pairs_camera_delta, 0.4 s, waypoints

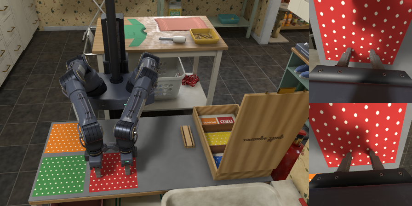R -241 289 1124, -2 78 62, 12 62 -78, 47. L -119 281 1138, -2 78 62, -13 -62 77, 47. Base. Camera 946, 2 -78 -62

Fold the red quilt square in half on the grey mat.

R: position x=+0 y=+4 z=+3 | L: position x=+0 y=+3 z=+2
